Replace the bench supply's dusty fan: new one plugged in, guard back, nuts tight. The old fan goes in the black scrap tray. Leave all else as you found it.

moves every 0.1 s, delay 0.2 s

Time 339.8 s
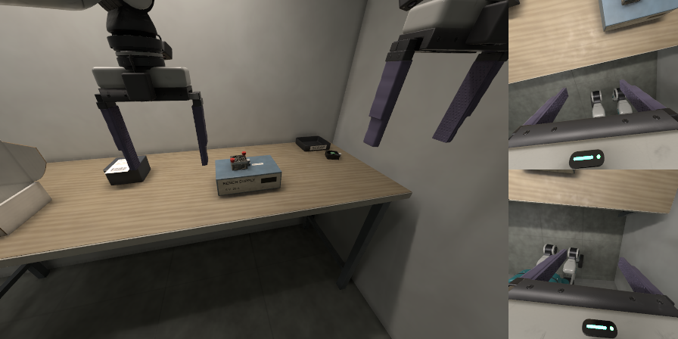C531 R564529317500600500599500514128e600485255 L454545326500600500599500514128e416491263 E492530

hold
B503500496
B511500486
B521500473
L501501502 B531499461
R501501501 B540498450
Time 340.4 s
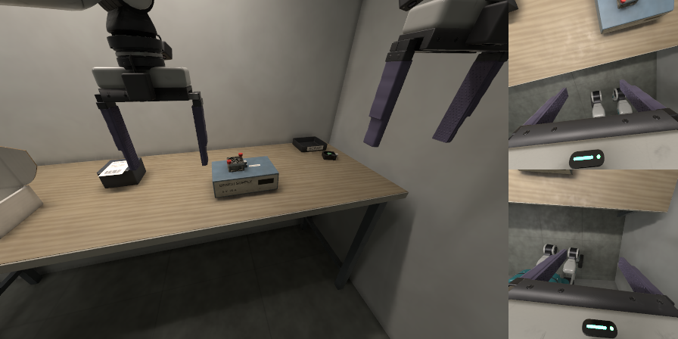C530 R564529317500600500599500514128e600485256 L454545326500600500599500514128e416491263 E492530

B547497441
L501501501 B553497434
R501500500 B556497429
L501500501 B557496427
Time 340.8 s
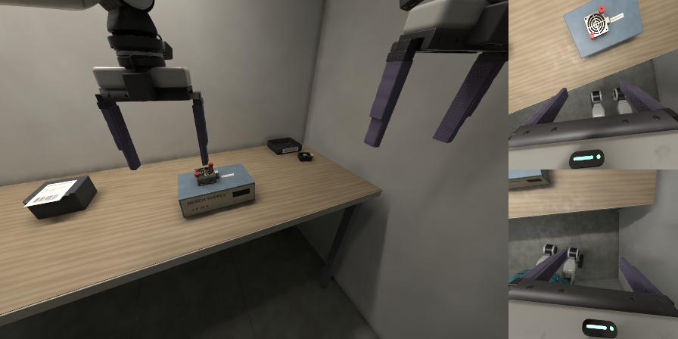C530 R564529317500600500599500514128e600485255 L454545326500600500599500514128e416491263 E492530

B556496428
B554496432
B550497437
B543498445
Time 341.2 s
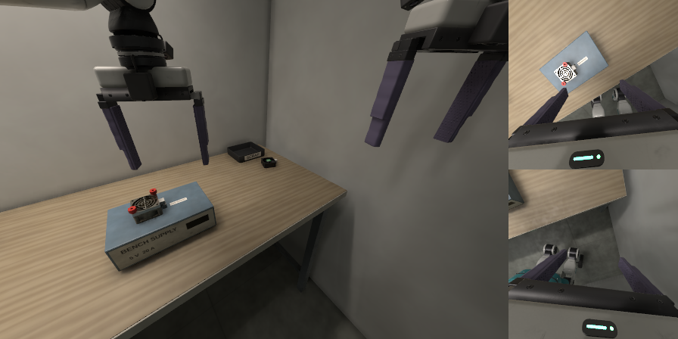C531 R564529317500600500599500514128e600485255 L455545326500600500599500514128e416491263 E492530

B535498455
L499499498 B526499466
B516500479
R499499499 B506500492
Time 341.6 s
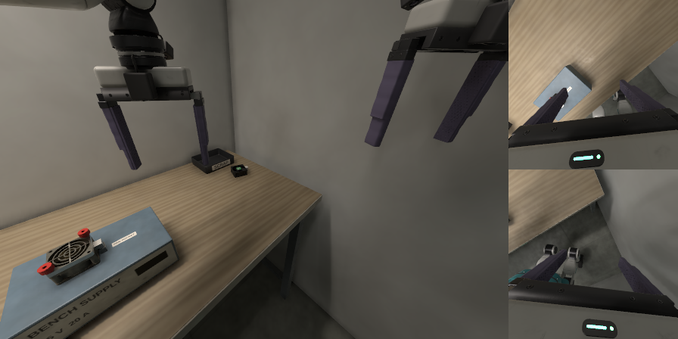C531 R564529317500600500599500514128e600485255 L454545326500600499599500514128e416491263 E492530

R498499499 L499499499
L499500499
hold
hold
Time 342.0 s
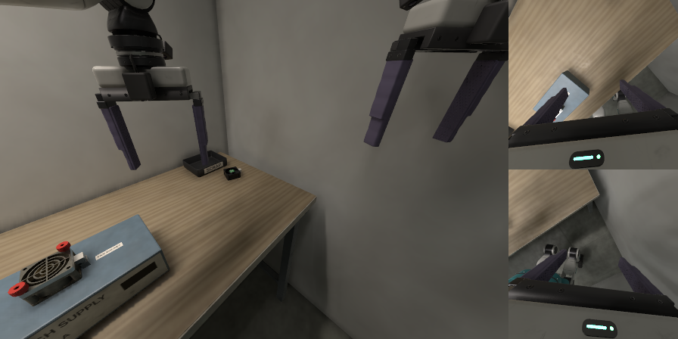C531 R564529317500600500599500514128e600485256 L454545326500600500599500514128e416491263 E492530

hold
E502500
E516500
E543500
E576500
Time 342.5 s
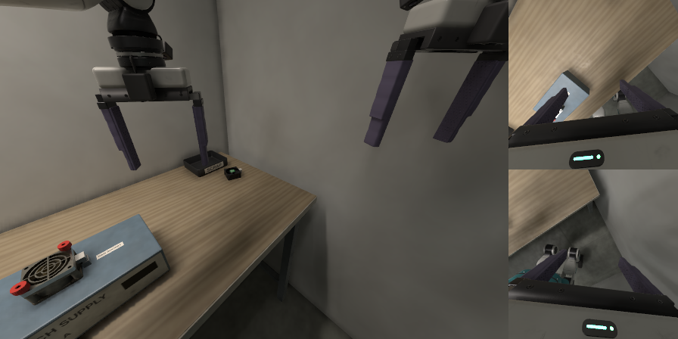C531 R566529316500600500599500513128e600485254 L456545327500600500599500512128e416491264 E493530

E607500
E629500
E640500
E637500
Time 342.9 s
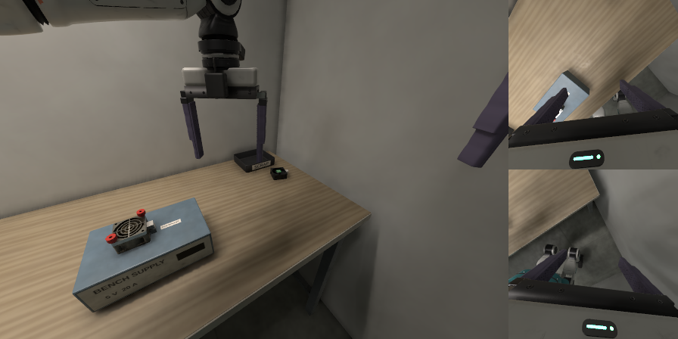C531 R596529282500600500596500472128e603485210 L500545335500600500596500472128e439491293 E516530

E623500
E597500
E562500
hold
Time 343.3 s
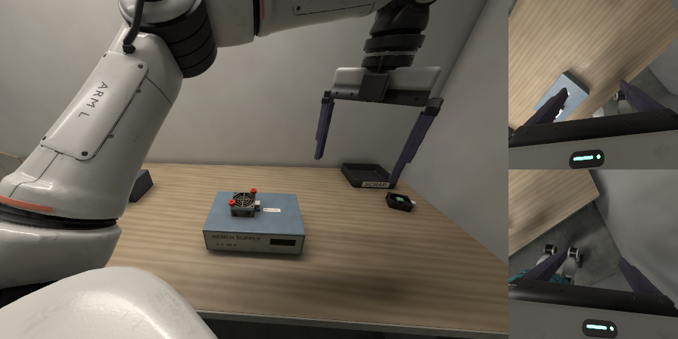C531 R611529221500600500567500426128e580485157 L558545317500600500567500425128e484491314 E548530

hold
hold
hold
hold
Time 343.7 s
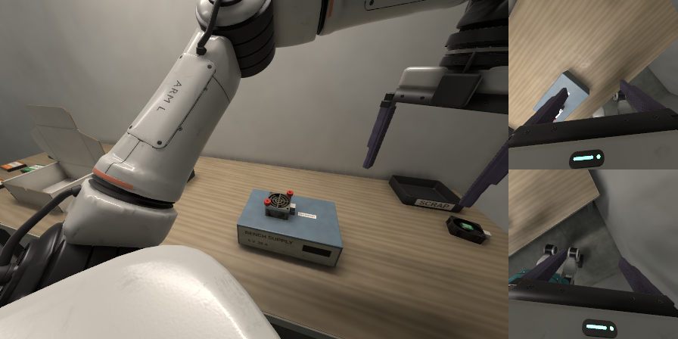C531 R610529209500600500558500419128e572485148 L567545310500600500558500419128e494491315 E554530

hold
L494502504500501500460
L485504508500503500460
L473508515500511500460
L463511521500521500500
L457513525500528500463e458510528
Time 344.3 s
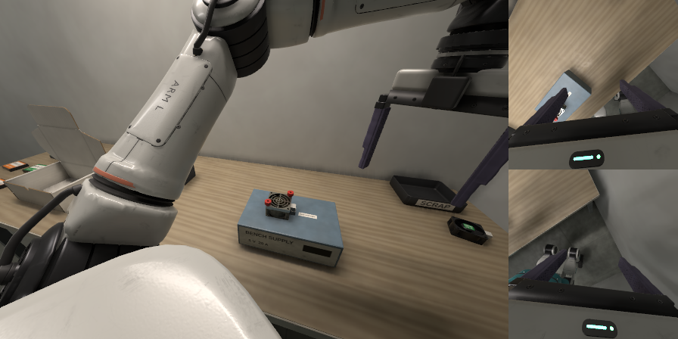C531 R610529209500600500558500419128e572485148 L563547313500600500554500416120e487491321 E554530

L455514525500532501500e456513526
L455516525500534501500e457519525
L457519525500534501500e458523522
L460520523500531501500e463524518
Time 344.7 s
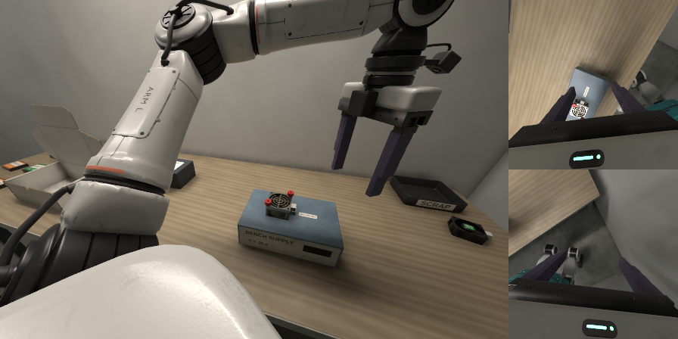C531 R610529209500600500558500419128e572485148 L544553324501600500513500401088e467498333 E554530

L465520519500526501500e467523514
L473518515500518501500e474519510
L480515512500510501500e481515506
L487511508500505501500
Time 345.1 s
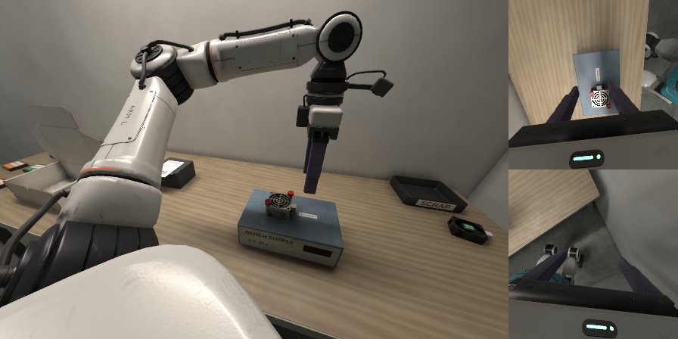C531 R610529209500600500558500419128e572485148 L527562333501600500469500405072e452508340 E554530

L492506504
L496503502
hold
hold
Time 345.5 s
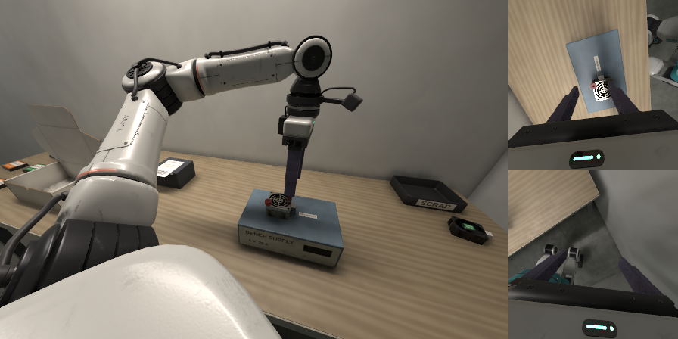C531 R610529209500600500558500419128e572485148 L522566336500600500463500407072e448511341 E554530

hold
hold
L500505499500500500460
L500510499500500500460
L500513499500500500460
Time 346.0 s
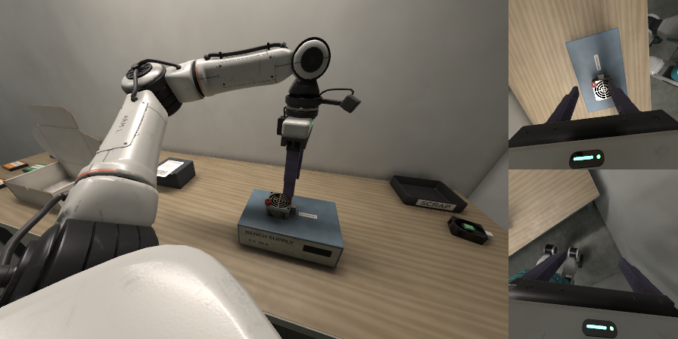C531 R610529209500600500558500419128e572485148 L522566336500600500463500407072e448512341 E554530

L500515499500500500464
L500512500
L500507500
L500503500
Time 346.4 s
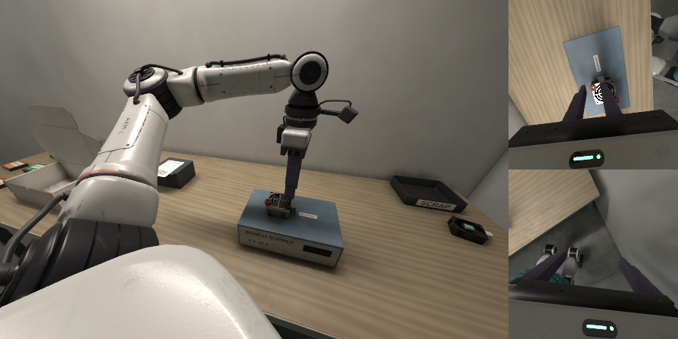C531 R610529209500600500558500419128e572485148 L522572336499600500463500407032e448514342 E554530

hold
hold
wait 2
L500500500500500500470
hold
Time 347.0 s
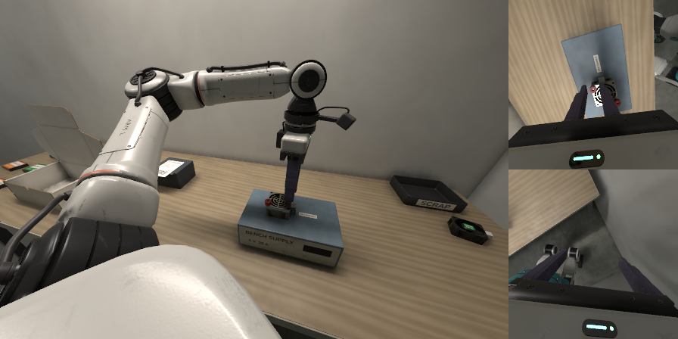C531 R610529209500600500558500419128e572485148 L522573336500600500463500407030e447514342 E554530

hold
hold
L500500500500488500500
L500500500500467500500e499494497
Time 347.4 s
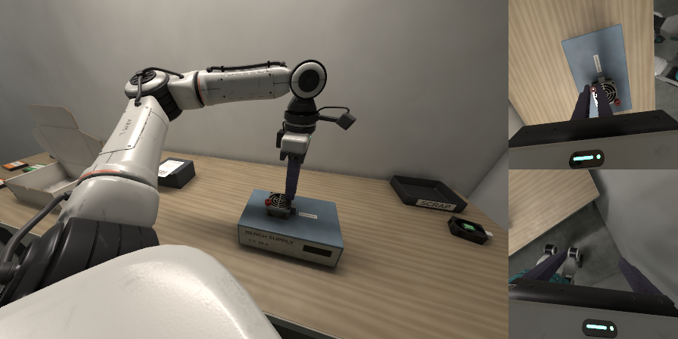C531 R610529209500600500558500419128e572485148 L522573336500600500463500407015e447514342 E554530

L500500500500453500500
L500500500500449500500
L501500500500449500500e500492497
L501500500500449500500e500496499
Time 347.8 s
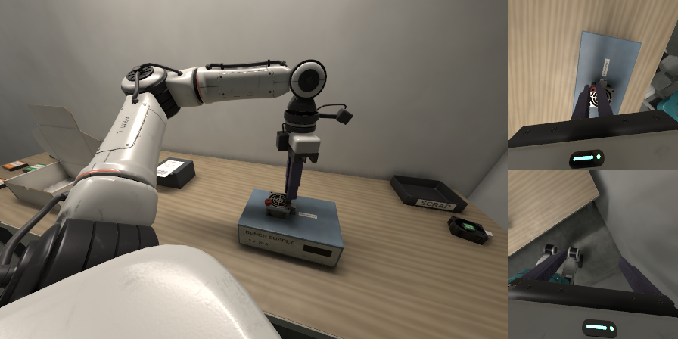C531 R610529209500600500558500419128e572485148 L522573336500600500525500403015e447512341 E554530

L501500500500449500500
L500500500500449500500
L500500500500449500500e501501500
L500500500500448500500
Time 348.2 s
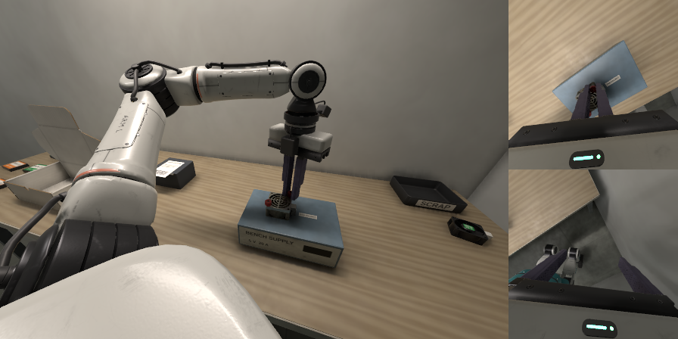C531 R610529209500600500558500419128e572485148 L522574336500600500586500449015e447511340 E554530

L500500500500448500500
L500500500500449500500
L500500500500449500500e501504502
L500500500500449500500
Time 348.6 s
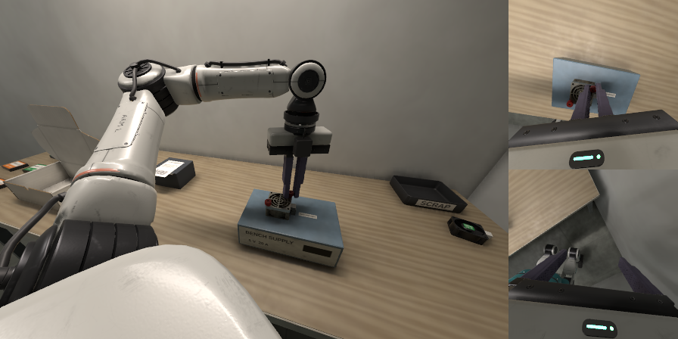C531 R610529209500600500558500419128e572485148 L522573336500600500597500525015e447511340 E554530

L500500500500449500500
L500500500500448500500e500492496
L500500500500460500500
L500500500500482500500
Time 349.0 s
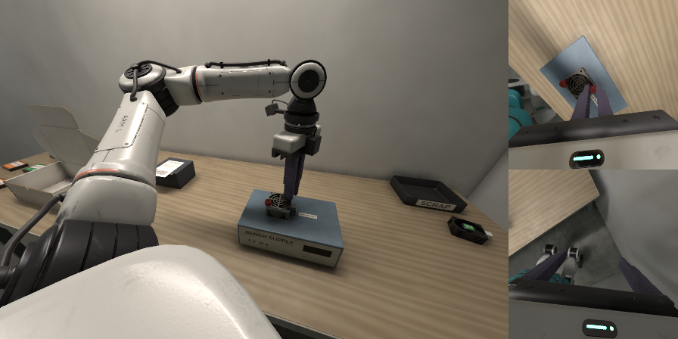C531 R610529209500600500558500419128e572485148 L522573336500600500550500587015e447510340 E554530

L500500500500496500500
hold
hold
L500500500500500500510
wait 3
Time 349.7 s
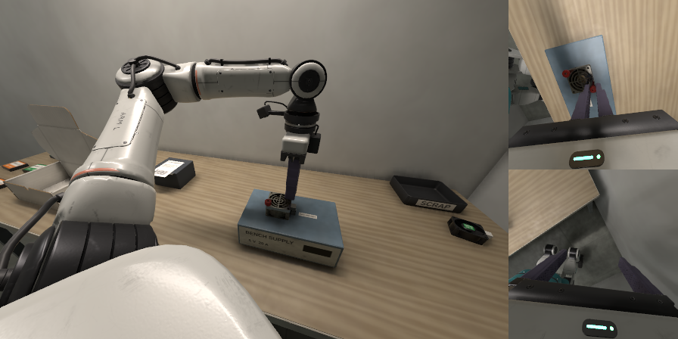C531 R610529209500600500558500419128e572485148 L522573336500600500535500594015e447510340 E554530

hold
hold
L500500500500513500500
L500500500500537500500
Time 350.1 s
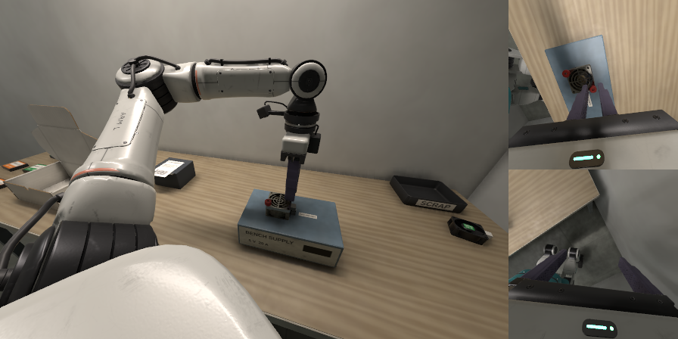C531 R610529209500600500558500419128e572485148 L522573336500600500535500594025e447510340 E554530

L500500500500553500500e501506503
L500500500500557500500
L500500500500558500500
L500500500500558500500e502505502
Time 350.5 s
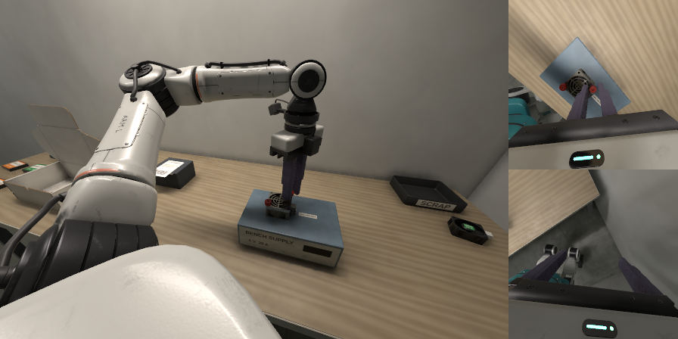C531 R610529209500600500558500419128e572485148 L522573336500600500587500548025e447512341 E554530

L500500500500558500500
L500500500500558500500
L500500500500558501500e502505503
L500500500501558500500
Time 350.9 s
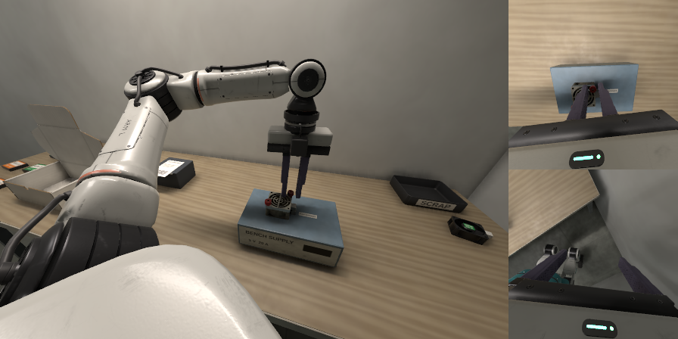C531 R610529209500600500558500419128e572485148 L522573336500600500593500462025e447516342 E554530

L500500500500558500500e501504502
L499501500500558501500
L500500500500558500500
L500500500500558500500e500503501
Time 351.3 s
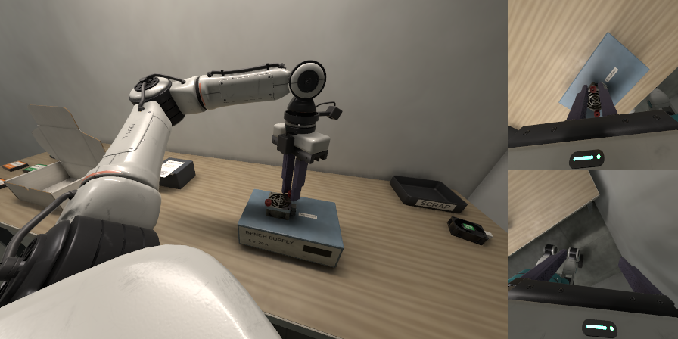C531 R610529209500600500558500419128e572485148 L522573336500600500528500404025e448518343 E554530

L500500500500558500500
L501499500500558500500
L500500500500558500500e500505502
L500501500500558500500
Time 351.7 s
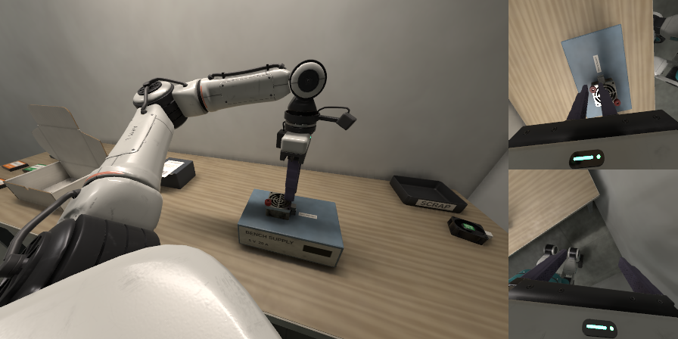C531 R610529209500600500558500419128e572485148 L522573336500600500443500418025e449520344 E554530

L500500500500558500500e500503501
L500500500500558500500
L500499500500558499500
L500500500500558499500e500504501
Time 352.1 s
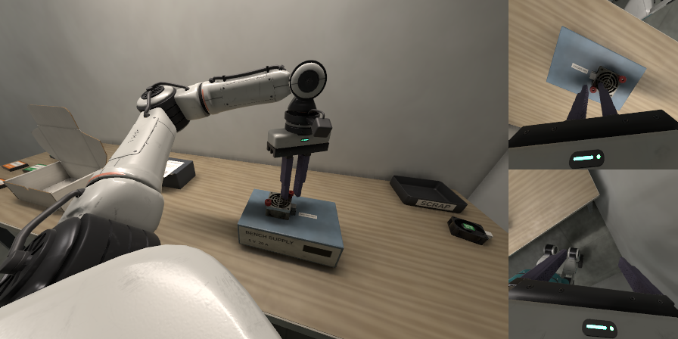C531 R610529209500600500558500419128e572485148 L522573336500600500400500493025e449522345 E554530

L500501500500558500500
L500500500500558500500
L500500500500558500500e501502501
L500500500500558500500
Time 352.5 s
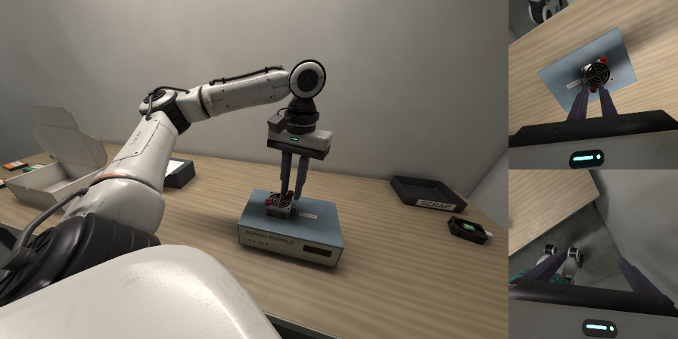C531 R610529209500600500558500419128e572485148 L522573336500600500432500573025e449524346 E554530

L500500500500545500500
L500500500500521500500
L500500500500505500500
hold
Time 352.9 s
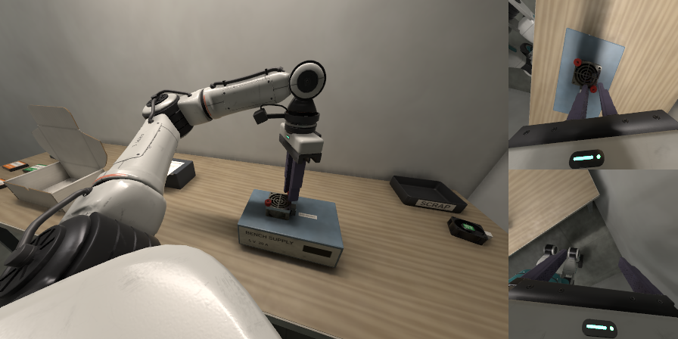C531 R610529209500600500558500419128e572485148 L522574336500600500488500599025e450525346 E554530

hold
L500500500500500500475
hold
hold
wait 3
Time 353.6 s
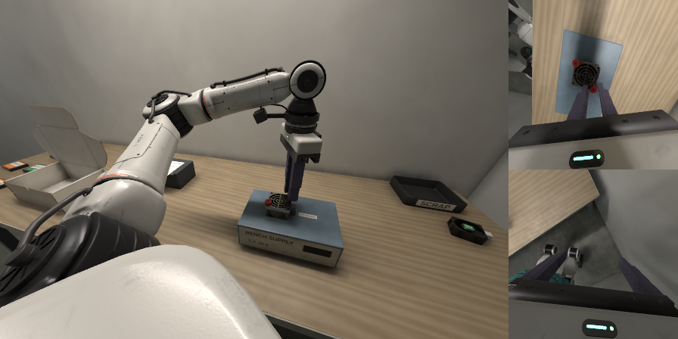C531 R610529209500600500558500419128e572485148 L522573336500600500489500599014e450525346 E554530

L500500500500488500500
L500500500500466500500e498497499
L500500500500451500500
L500500500500447500500e498495498
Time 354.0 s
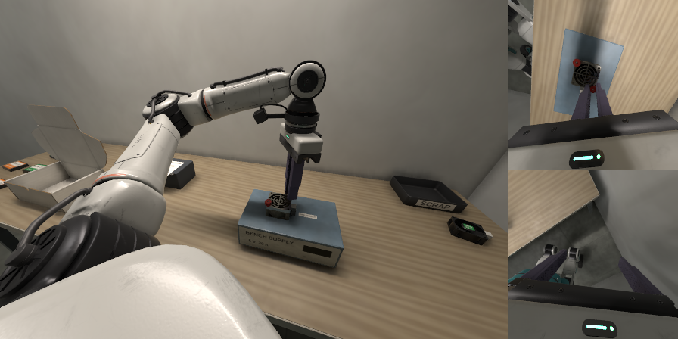C531 R610529209500600500558500419128e572485148 L522573336500600500474500597014e450525346 E554530

L500500500500447500500
L500500499500447500500
L500500499500447500500e499496499
L500500499500447500500
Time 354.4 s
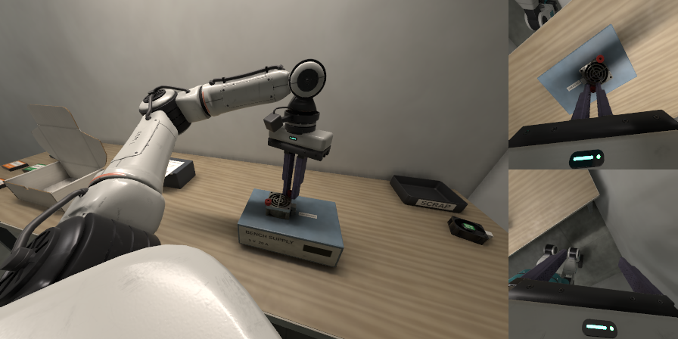C531 R610529209500600500558500419128e572485148 L522573336500600500412500548014e449523345 E554530

L500500499500447500500e499494498
L500500499500446500500
L500500499500446500500
L500500499500447500500e500495498
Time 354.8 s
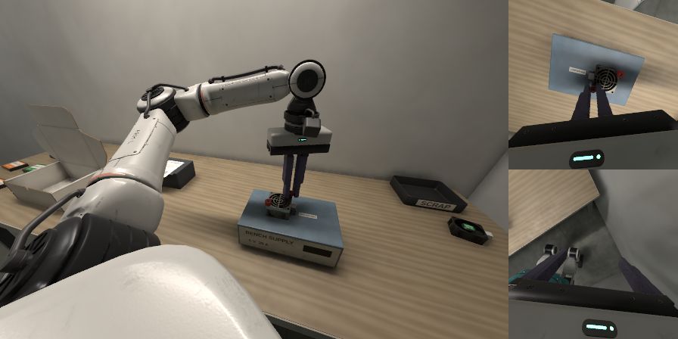C531 R610529209500600500558500419128e572485148 L522573336500600500405500469014e449521345 E554530

L500500499500447500500
L500500499500447500500
L500500499499447500500e499494498
L500500500500447500500
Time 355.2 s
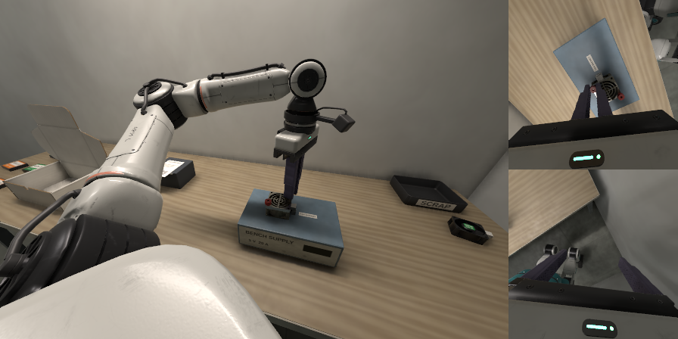C531 R610529209500600500558500419128e572485148 L522573336500600501458500409014e448519344 E554530

L500500500500447500500
L500500500500446500500e499495498
L500500500500446500500
L500500500500447500500
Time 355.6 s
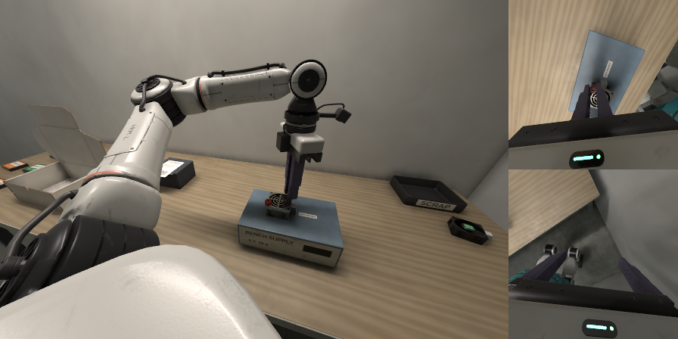C531 R610529209500600500558500419128e572485148 L522573336500600500538500407014e448517343 E554530

L500500500500447500500e498494497
L500500500500447500500
L500500500500447500500
L500500500500446500500e498493497
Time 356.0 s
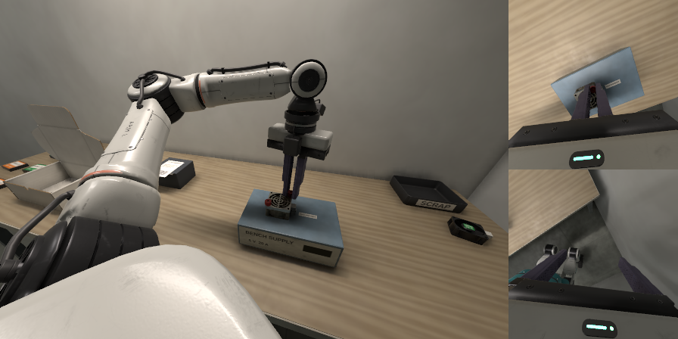C531 R610529209500600500558500419128e572485148 L522573336500600500594500465014e448514342 E554530

L500500500500446500500
L500500500500447500500
L500500500500447500500e499494497
L500500500500447500500
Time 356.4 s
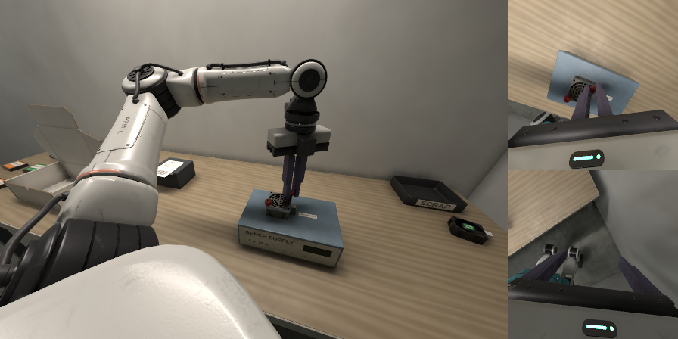C531 R610529209500600500558500419128e572485148 L522573336500600500589500545014e447512341 E554530

L500500500501459500500
L500500500501481500500
L500500500500495500500
hold
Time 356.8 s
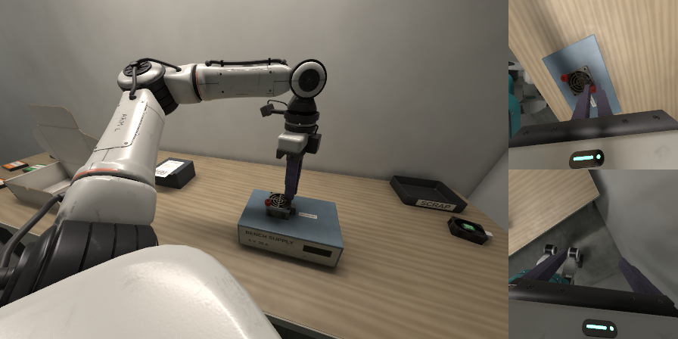C531 R610529209500600500558500419128e572485148 L522573336500600500542500591014e447510340 E554530

hold
L500500500500501500511
hold
L500500500500500500500
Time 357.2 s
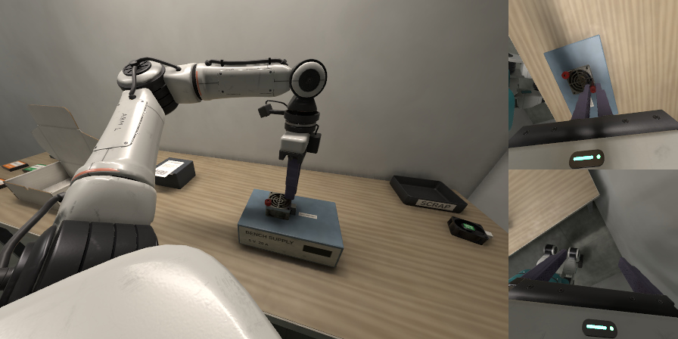C531 R610529209500600500558500419128e572485148 L522573336500600500541500591014e447510340 E554530

hold
hold
hold
L500500500500513500500
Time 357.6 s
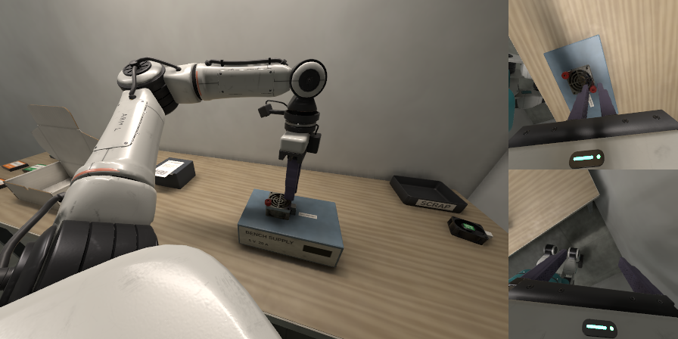C531 R610529209500600500558500419128e572485148 L522573336500600500541500591025e447510340 E554530

L500500500500537500500e500502501
L500500500500552500500
L500500499500557500500
L500501500500558500500e501506503
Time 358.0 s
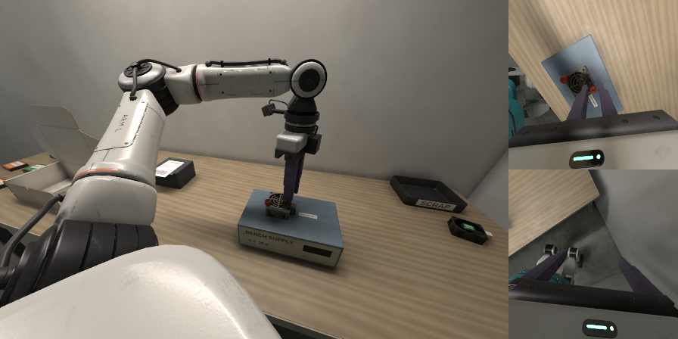C531 R610529209500600500558500419128e572485148 L522573336500600500571500570025e447512341 E554530

L500500500500557500500
L500499500500557500500
L500500500500558500500e501505502
L500500501500558500500
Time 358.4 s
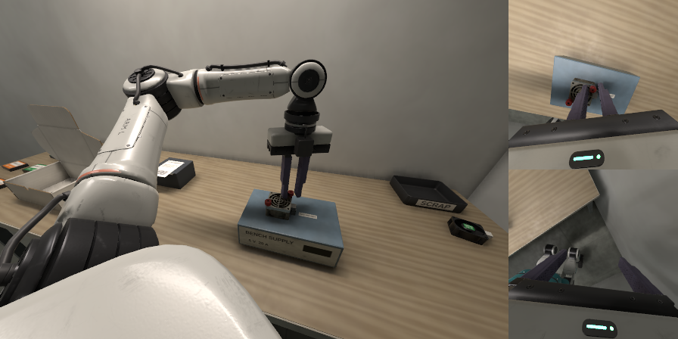C531 R610529209500600500558500419128e572485148 L522573336500600500599500489025e447515342 E554530

L500500500500557500500
L500501500500557500500e502504502
L500500500500558500500
L500500500501558500500
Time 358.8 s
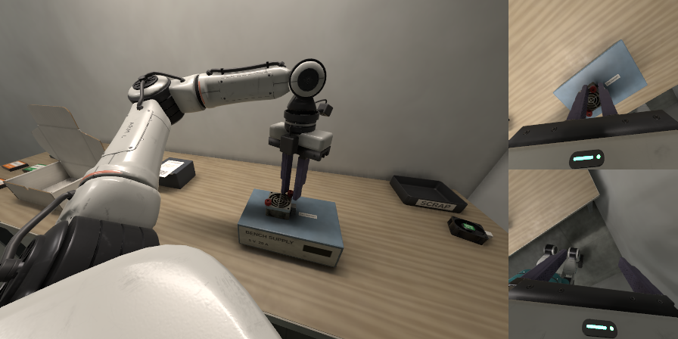C531 R610529209500600500558500419128e572485148 L522573336500600500555500416025e448517343 E554530

L500500500501557500500e501505502
L500500500500557500500
L500500500500557500500e501503501
L500500500500557500500
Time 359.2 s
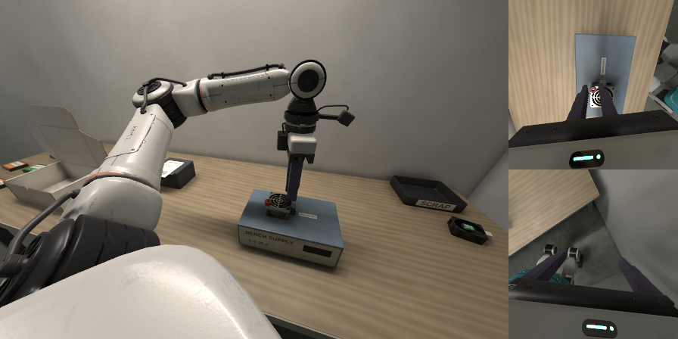C531 R610529209500600500558500419128e572485148 L522573336500600500470500405025e448520344 E554530

L500500500500558500500
L500500500500558500500e501503501
L500500500500557500500
L500500500501557500500
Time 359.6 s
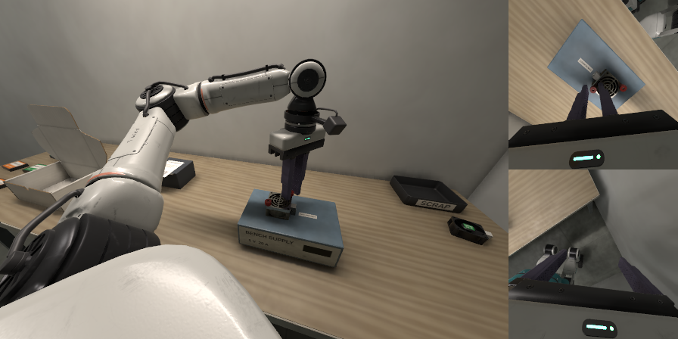C531 R610529209500600500558500419128e572485148 L522573336500600500407500463025e449521345 E554530

L500500500500558500500e500503501
L500500500500558500500
L500500500500557500500
L500501500500557500500e500503501
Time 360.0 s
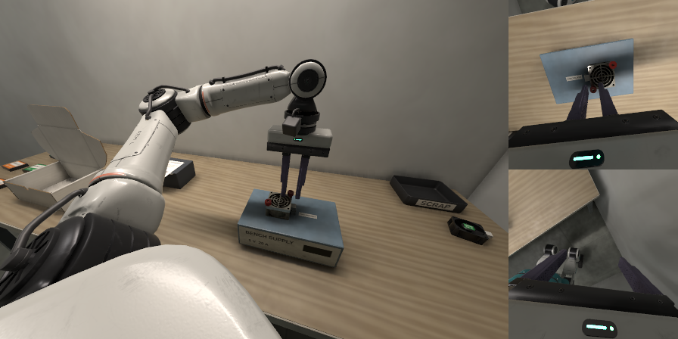C531 R610529209500600500558500419128e572485148 L522573336500600500413500549025e449523345 E554530

L500500500500557500500
L500500500500544500500
L500500500500521500500
hold
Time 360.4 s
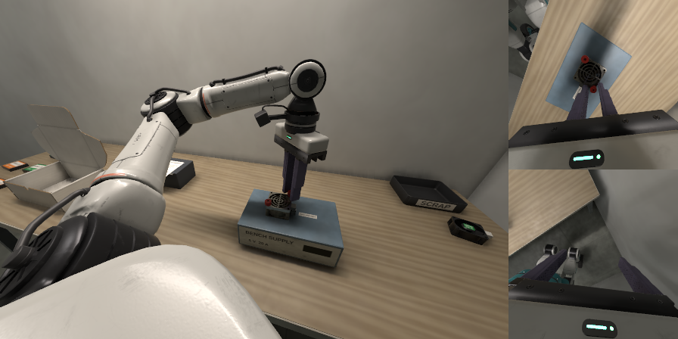C531 R610529209500600500558500419128e572485148 L522573336500600500479500598025e450525346 E554530

L500500500
hold
L500500500500500500475
L500500500
hold
